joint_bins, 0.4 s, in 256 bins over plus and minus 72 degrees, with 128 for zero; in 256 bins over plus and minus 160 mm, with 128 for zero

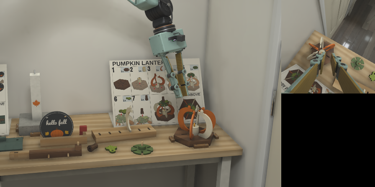R joints -21 56 68 -28 53 103, 1019 239 204, 22 -32 -92, -91 -42 -7, 21. Torso joints 191. Camera 495 -1326 728, 21 93 -31, 98 -22 2

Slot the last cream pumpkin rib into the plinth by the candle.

120 120 148 125 122 154 30 128
